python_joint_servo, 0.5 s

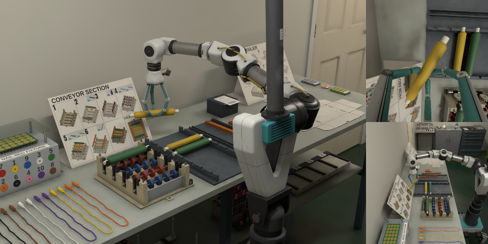R joints 111 13 -119 36 -61 88 46, 752 -112 141, 0 0 -100, -89 46 0, 31, tips 0 -26 199, 15 12 198, -16 12 198. Torso joints 275. Base. Camera -959 1253 1033, 69 -61 -39, -66 -75 1
arm.servo_j([1.945, 0.222, -2.075, 0.624, -1.065, 1.541, 0.804])
arm.gripper.move(0.031)
arm.move_thumb(0.000, -0.026, 0.199)
arm.move_index(0.015, 0.012, 0.198)
arm.move_middle(-0.016, 0.012, 0.198)
torso.move(0.275)
base.move(0.000, 0.000, 0.000)

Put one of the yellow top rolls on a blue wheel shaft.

arm.servo_j([2.003, 0.252, -2.041, 0.911, -1.087, 1.483, 0.932])
arm.gripper.move(0.016)
arm.move_thumb(0.000, -0.018, 0.197)
arm.move_index(0.011, 0.007, 0.196)
arm.move_middle(-0.012, 0.007, 0.197)
